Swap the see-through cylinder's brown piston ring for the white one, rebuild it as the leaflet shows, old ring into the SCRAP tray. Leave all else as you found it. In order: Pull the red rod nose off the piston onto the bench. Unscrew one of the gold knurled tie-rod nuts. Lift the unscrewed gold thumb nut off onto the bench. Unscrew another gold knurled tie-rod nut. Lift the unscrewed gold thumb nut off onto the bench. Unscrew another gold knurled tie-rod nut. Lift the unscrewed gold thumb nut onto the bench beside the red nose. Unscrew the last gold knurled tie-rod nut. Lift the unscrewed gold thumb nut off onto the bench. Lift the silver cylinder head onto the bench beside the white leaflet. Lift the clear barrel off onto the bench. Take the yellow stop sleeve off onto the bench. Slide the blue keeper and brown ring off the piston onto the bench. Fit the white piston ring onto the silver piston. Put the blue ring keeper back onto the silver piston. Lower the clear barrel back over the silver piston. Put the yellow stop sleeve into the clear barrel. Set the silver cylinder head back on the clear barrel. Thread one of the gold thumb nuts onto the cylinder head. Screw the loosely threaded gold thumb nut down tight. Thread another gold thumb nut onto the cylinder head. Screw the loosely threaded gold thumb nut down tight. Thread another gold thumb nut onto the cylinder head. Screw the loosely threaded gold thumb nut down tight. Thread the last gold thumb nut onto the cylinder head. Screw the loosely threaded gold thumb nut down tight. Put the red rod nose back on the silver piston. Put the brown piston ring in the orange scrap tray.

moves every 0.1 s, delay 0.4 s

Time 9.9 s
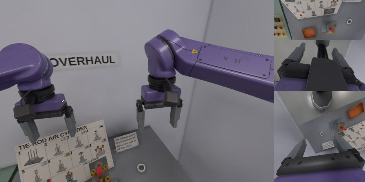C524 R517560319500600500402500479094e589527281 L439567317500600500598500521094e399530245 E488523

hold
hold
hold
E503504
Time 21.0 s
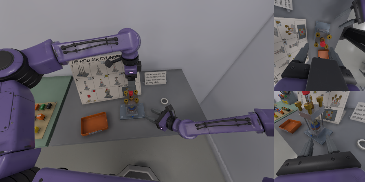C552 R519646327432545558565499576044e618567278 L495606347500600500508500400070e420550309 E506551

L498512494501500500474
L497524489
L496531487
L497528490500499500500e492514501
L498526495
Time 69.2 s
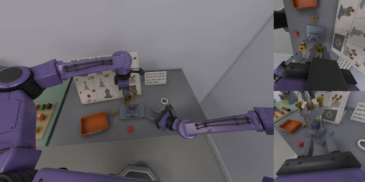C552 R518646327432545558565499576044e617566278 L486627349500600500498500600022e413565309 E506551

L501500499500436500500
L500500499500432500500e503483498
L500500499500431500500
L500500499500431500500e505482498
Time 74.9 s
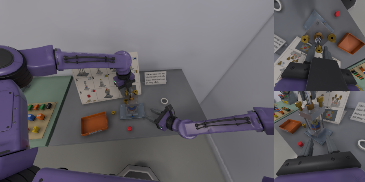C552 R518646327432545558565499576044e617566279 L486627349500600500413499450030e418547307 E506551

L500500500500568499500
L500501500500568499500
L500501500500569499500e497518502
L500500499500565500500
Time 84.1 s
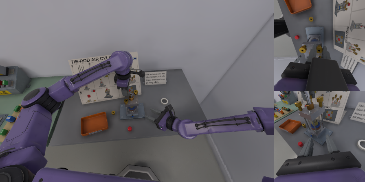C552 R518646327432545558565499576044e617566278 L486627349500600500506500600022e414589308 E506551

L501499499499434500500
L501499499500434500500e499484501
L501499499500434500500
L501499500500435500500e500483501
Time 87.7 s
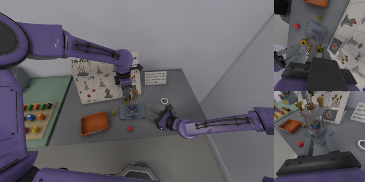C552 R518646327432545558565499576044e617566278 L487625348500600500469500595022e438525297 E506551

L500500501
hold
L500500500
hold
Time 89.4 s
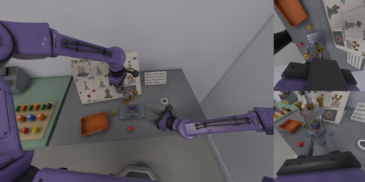C552 R518646327432545558565499576044e617566278 L478624350500600500545500589022e432524296 E506551

L489525502500556500500e479529509
L490525501500557500500e481529508
L490524501500557500500e482529506
L490524501500556500500e484528505
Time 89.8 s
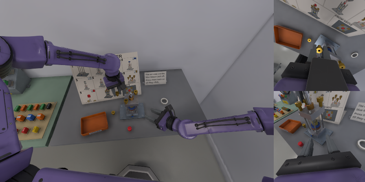C552 R518646327432545558565499576044e616566279 L473633351500600500593500536022e421534301 E506551

L489525501500556500500e485528504
L489525501500556500500e486527503
L490525502500556499500e488526502
L490525502500555499500e491525502
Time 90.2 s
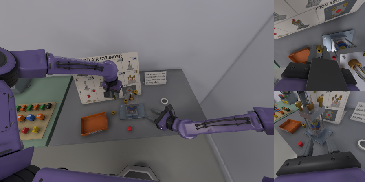C552 R518646327432545558565499576044e617566279 L469642351500600500593500463022e414545304 E506551

L492528501500545500500e494524502
L494531500501530500500
L498529500501515500500
L500523500
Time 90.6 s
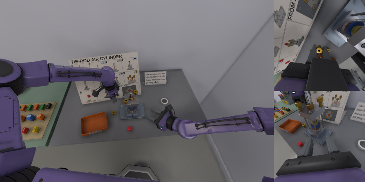C552 R518646327432545558565499576044e617566279 L465652352500600499544499410022e408555306 E506551

L500513500
hold
L500500499500500500500
hold
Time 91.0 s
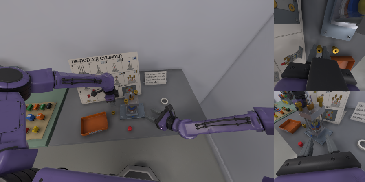C552 R518646327432545558565499576044e617566278 L463662352500600500509500400022e407563307 E506551

hold
L500501500500500500513
hold
hold
hold
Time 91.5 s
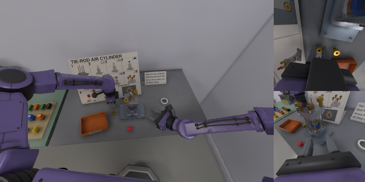C552 R518646327432545558565499576044e617566279 L463665352500600500509500400022e408565307 E506551

L501495500500502500500
L502483499500507500500
L505471497500517500500e491491494
L509464493500533500500
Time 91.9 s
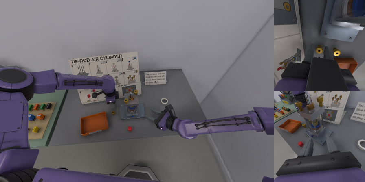C552 R518646327432545558565499576044e617566279 L463665352500600500509500400035e408565307 E506551

L513463490500548500500
L515462489500557500500
L517463489499560500495e497494497
L517462489499560500500e497495497
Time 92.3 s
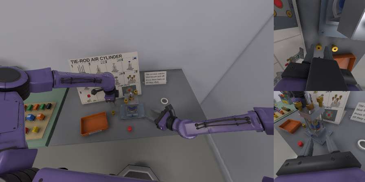C552 R518646327432545558565499576044e617566278 L464658351500600500494500400035e407563306 E506551

L517463488499560500500e498497498
L516463488500560500500e499495498
L516463488500560500500e500496499
L517464489500560500500e503496501
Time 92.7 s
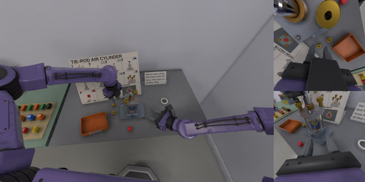C552 R518646327432545558565499576044e617566279 L470644347500600500429500430030e404559304 E506551

L517466489499560500500e504497502
L516471489499561500500e505500503
L515477489499561500500e506503504
L514485489500560500500e504507504
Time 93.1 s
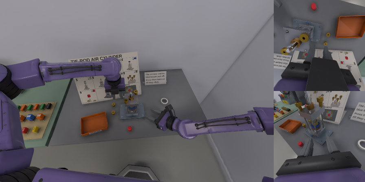C552 R518646327432545558565499576044e617566279 L476629343500600500400500501030e404557304 E506551

L514492490500559500500e506511506
L513497491500559500500e506513506
L512503492499554500500e506515506
L509514494499540500500e504518505
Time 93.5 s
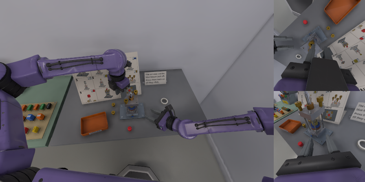C552 R518646327432545558565499576044e617566279 L482619339500600500431500572030e405557304 E506551

L505523496500525500500
L502527498
L500523499500504499500
L500513500
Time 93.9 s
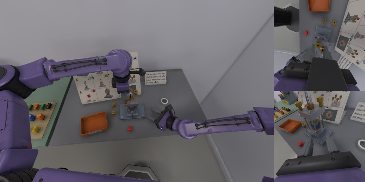C552 R518646327432545558565499576044e617566279 L487618335500600500497500600030e408561307 E506551

L500505500
hold
L500500500500499500470
hold
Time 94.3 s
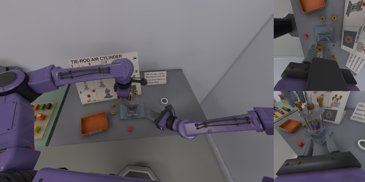C552 R518646327432545558565499576044e617566278 L488627335500600500513500599030e408568308 E506551

hold
hold
hold
hold
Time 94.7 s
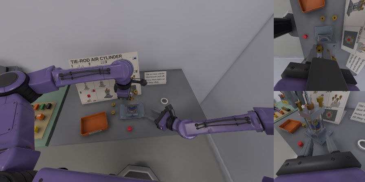C552 R518646327432545558565499576044e616566279 L488628335500600500512500599022e408568308 E506551

L500500500500475500500
L500499499500450500500e500487499
L500499499500434501500
L500499499500432501500e502483499
L500499499500432501500
L500499499500432501500
L500499499500431501500e505480498
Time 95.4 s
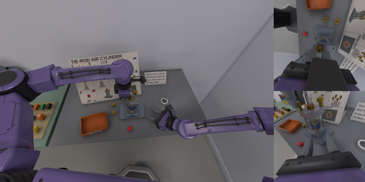C552 R518646327432545558565499576044e617566279 L488628335500600500483500599022e408566308 E506551

L500499499500431501500
L500499499500431501500e505481497
L500499499500432501500
L500499499500432501500
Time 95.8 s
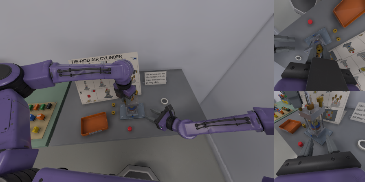C552 R518646327432545558565499576044e617566278 L488628335500600500413500549022e410559307 E506551

L500499499500431500500e509478496
L500499499500431500500
L500499499500431500500e511479495
L500499499500432500500
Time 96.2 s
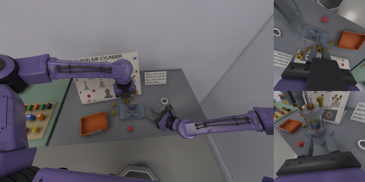C552 R518646327432545558565499576044e617566278 L488628335500600500407500462022e412552306 E506551

L500499499500432500500e514477493
L500499499500432500500
L500499499500431500500e518477492
L500499499500431500500
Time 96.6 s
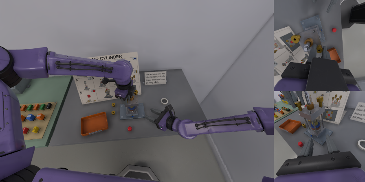C552 R518646327432545558565499576044e617566278 L488628335500600500472500404022e415543304 E506551

L500499499500432500500
L500499500500432500500e524477488
L500499500500432500500
L500499500500431500500e527480487
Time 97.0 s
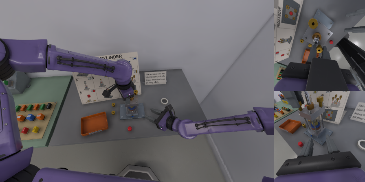C552 R518646327432545558565499576044e617566279 L487628335500600500557500418022e421534301 E506551

L500499500500431500500
L500499500500432500500
L500499500500432501500e532484484
L500499500500432501500
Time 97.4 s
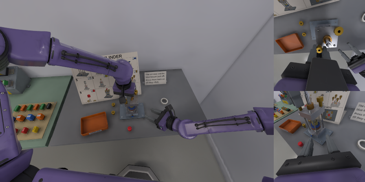C552 R518646327432545558565499576044e616566279 L487628335500600500598500483022e430525297 E506551

L500499500500436501500
L500499500500457501500
L499499500500480501500
hold
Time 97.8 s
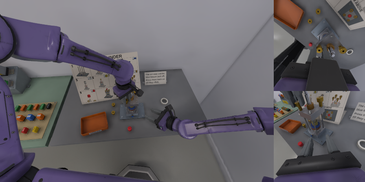C552 R518646327432545558565499576044e617566279 L488628335500600500567500574022e441518291 E506551

hold
L499499500500500500510
L500499499500500500508
L500500499
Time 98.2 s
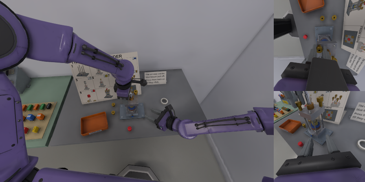C552 R518646327432545558565499576044e616566279 L487628335500600500512500599022e450515287 E506551

hold
L500500500500505501500
L500500500500525501500e486504507
L500500500500549500500
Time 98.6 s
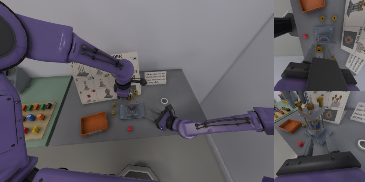C552 R518646327432545558565499576044e617566279 L487627335500600500511500599030e450515286 E506551

L499500500500564499500
L499500500500568500500e467514516
L500500500500568500500
L500500500500568500500
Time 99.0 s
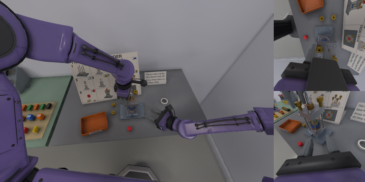C552 R518646327432545558565499576044e616566279 L487628335499600500522500597030e449515287 E506551

L500500500500568500500e470521516
L500500500500568500500
L500500500500568500500e474524514
L500500500500568500500
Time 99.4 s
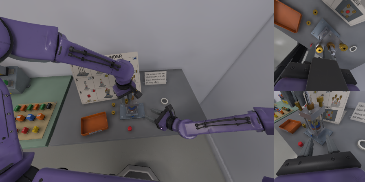C552 R518646327432545558565499576044e617566278 L488627335500600500588500547030e437520293 E506551

L500500500500568500500e479525511
L500500500500568500500
L500500500500568500500e482526509
L500500500500568500500
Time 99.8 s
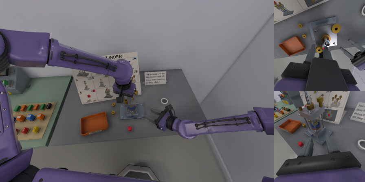C552 R518646327432545558565499576044e617566279 L488628335500600500592500460030e426529299 E506551

L500500500500568500500e486524507
L500500500500569500500
L500500500500569500500e489524506
L500501499500568500500
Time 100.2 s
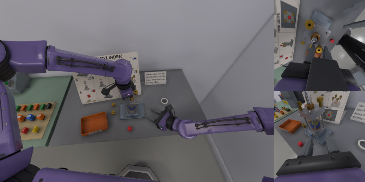C552 R518646327432545558565499576044e617566279 L487627335500600500526500404030e418538303 E506551

L500501499500568500500e492524505
L500500499500568500500
L500500500500569500500
L500500500500569500500e495520503
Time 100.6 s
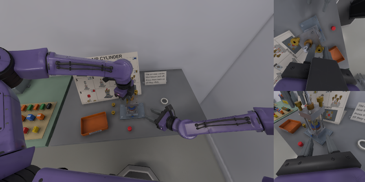C552 R518646327432545558565499576044e617566279 L487627335500600500441500419030e413546305 E506551

L500500500500568500500
L500500500500568500500e494522502
L500500500500568499500
L500500500500569500500
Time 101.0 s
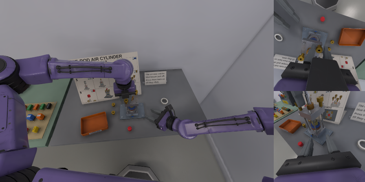C552 R518646327432545558565499576044e617566279 L488627335500600500400500496030e411554306 E506551

L500500500500569500500e497519501
L500500500500564500500
L500501500500543500500
L500500500500520500470
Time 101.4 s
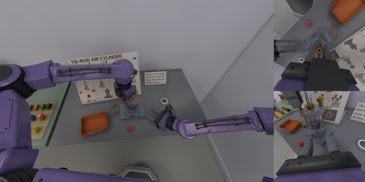C552 R518646327432545558565499576044e617566279 L487628335500600500434500575030e409562307 E506551

hold
hold
hold
L500500499500496500500
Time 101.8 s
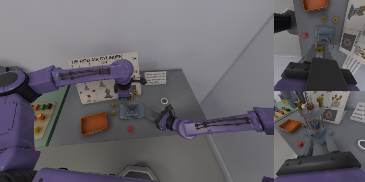C552 R518646327432545558565499576044e617566279 L487628335500600500508500600030e408568308 E506551

L500500499500475500500e501495500
L500500499500451500500
L500500499500436500500e501485499
L500500499500432500500
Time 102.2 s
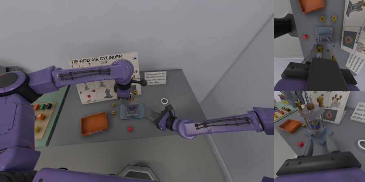C552 R518646327432545558565499576044e617566279 L487628335500600500512500599022e408569308 E506551

L500500499500432500500
L500500499500432500500e503481498
L500500500500431500500
L500500500500431500500e503482497
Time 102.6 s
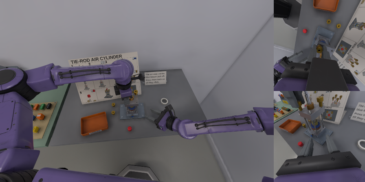C552 R518646327432545558565499576044e617566279 L487628335500600500462500592022e409565308 E506551

L500500500500431500500
L500500500500432500500e506481497
L500500500501432500500
L500500500500432500500e508480496
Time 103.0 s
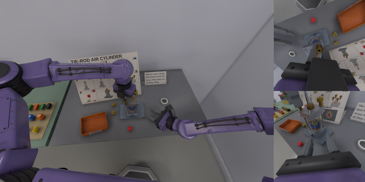C552 R518646327432545558565499576044e617566279 L487628335500600500404500528022e410557307 E506551

L500500500500431500500
L500500499500431500500e510479495
L500500499500431501500
L500500499500432501500e513477493
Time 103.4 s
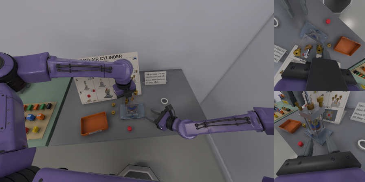C552 R518646327432545558565499576044e617566279 L488628335500600500418500442022e412550306 E506551

L500500499500432500500
L500500499500432500500e517476491
L500500499500431500500
L500500499500431500500e521476490
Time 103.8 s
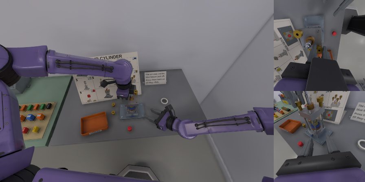C552 R518646327432545558565499576044e617566279 L488628335500600500494500400022e416541304 E506551

L500500499500431500500
L500500499500432500500e525478488
L500500499500432500500
L500500499500432500500e529481485
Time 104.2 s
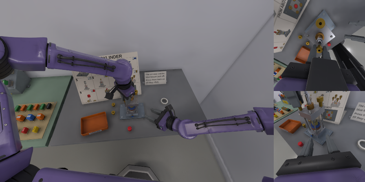C552 R518646327432545558565499576044e617566279 L488627335500600500574500433022e423532300 E506551

L500500499500432500500
L500500499500432501500e532484484
L500500499500432501500
L500500499500436501500
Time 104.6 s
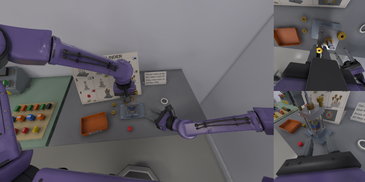C552 R518646327432545558565499576044e617566279 L488628335500600500599500516022e432523296 E506551

L500500499500456500500
hold
hold
hold
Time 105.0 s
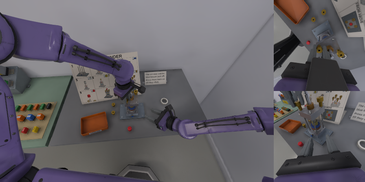C552 R518646327432545558565499576044e617566279 L488627335500600500549500587022e443517290 E506551

L500500499500500501510
L500500499500500501508
hold
hold
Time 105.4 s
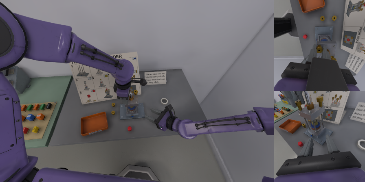C552 R518646327432545558565499576044e616566278 L487627335500600500512500599022e449515286 E506551

L500499501500505500500
L500500500500525500500e484504508
L500500500500548500500
L500500500499564500500
